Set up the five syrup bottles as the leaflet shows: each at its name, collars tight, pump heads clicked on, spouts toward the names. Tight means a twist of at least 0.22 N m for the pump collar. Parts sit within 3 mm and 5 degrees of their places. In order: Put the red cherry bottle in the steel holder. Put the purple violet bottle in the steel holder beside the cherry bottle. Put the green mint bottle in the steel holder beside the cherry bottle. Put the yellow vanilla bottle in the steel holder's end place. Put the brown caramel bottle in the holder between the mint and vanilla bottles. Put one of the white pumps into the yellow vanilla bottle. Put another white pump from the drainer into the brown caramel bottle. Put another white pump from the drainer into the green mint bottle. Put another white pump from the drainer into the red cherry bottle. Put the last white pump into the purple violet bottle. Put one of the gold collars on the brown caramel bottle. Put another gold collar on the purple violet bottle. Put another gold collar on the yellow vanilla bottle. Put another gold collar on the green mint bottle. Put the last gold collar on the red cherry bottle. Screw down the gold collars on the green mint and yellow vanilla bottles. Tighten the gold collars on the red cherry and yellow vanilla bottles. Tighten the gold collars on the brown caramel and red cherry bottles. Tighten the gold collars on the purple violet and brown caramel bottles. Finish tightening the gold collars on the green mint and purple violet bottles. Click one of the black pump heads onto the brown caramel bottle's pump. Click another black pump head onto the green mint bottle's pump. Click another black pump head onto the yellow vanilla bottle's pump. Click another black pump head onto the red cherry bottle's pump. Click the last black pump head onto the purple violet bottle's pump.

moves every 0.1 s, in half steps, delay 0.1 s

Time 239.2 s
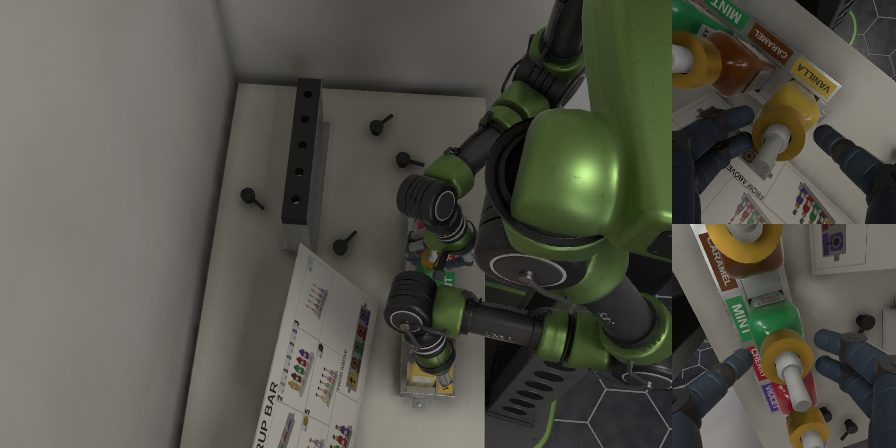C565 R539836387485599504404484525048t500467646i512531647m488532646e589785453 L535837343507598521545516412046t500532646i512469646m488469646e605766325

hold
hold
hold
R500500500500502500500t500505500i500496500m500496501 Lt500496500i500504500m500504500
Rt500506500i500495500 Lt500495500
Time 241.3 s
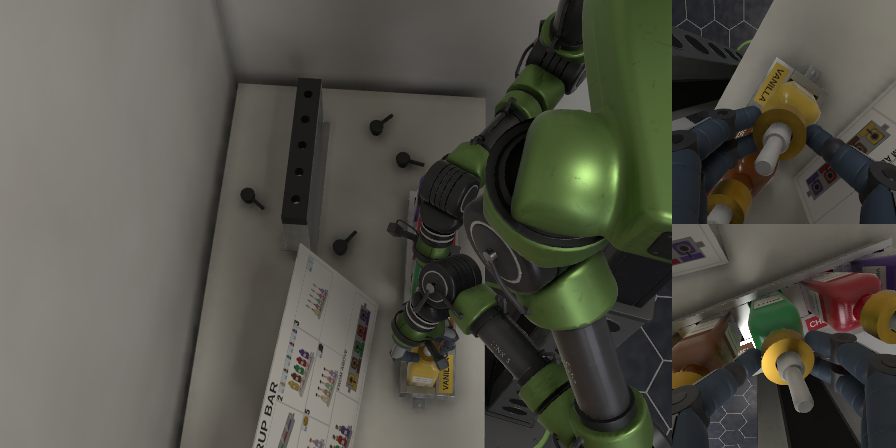C565 R538837387507599515543484589032t500476645i512524647m488525647e595783462 L534837344521597491409516462031t500524645i512475646m488476646e587760288

hold
R500500500t500504499m500496499
Rt500506499i500496499m500495499 Li500506498
Ri500495499 Lt500494499m500504499
Rt500503499i500497499m500497499 Lt500497499i500503499m500502499
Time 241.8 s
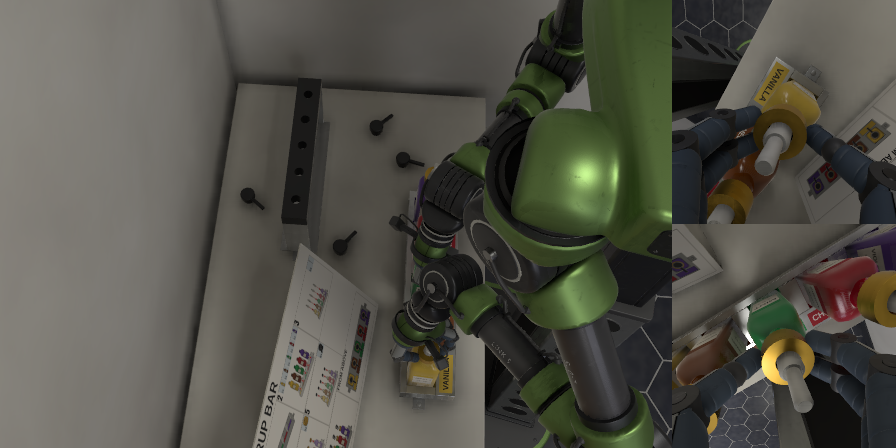C565 R538837387507599514548484586032t500476645i512524646m488525647e595783462 L534837344520598491409516462032t500524645i512474646m488476646e588760288

R500500500500498500500t500499500i500499500m500499500 Lt500500499i500500501m500501500
R500500500500480500500t500498500i500502500m500502500 L500500498500474500500t500502500i500499500m500499500
R502500500500448500500t500497500i500503500m500503500 L500500498500432500500t500503500i500498500m500498500
R504500500500418500500t500496500i500504500m500504500 L500500496500390500500t500503500i500497500m500497500
R506500500500398500500i500502500 L502500496500368500500
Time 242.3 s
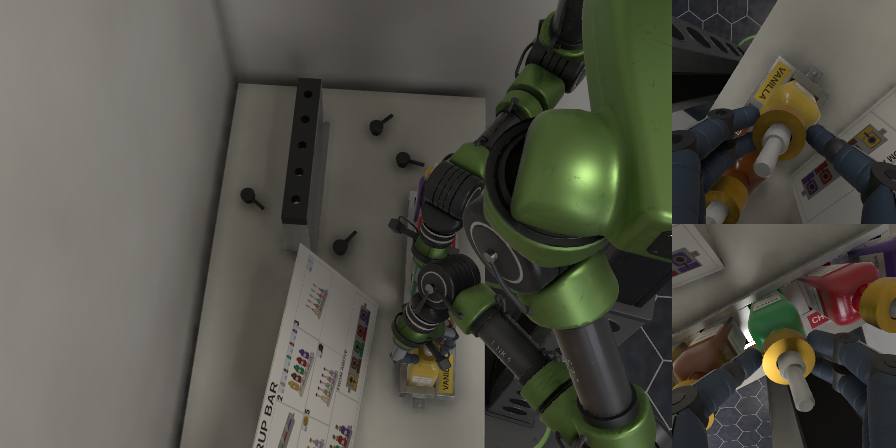C565 R538837387505599515533484593037t500473645i512527647m488528647e595783461 L534837343522598496419516443037t500527645i512472647m488473646e592762294

R506500502500388500500m500501500 L502500496500360500500t500502500i500499500
R504500502500380498500t500499500 L504500498498360500500
R504500502500372498500t500499500 L504498498498360500500
R504500502498368498500 L504498498498362498500t500501501
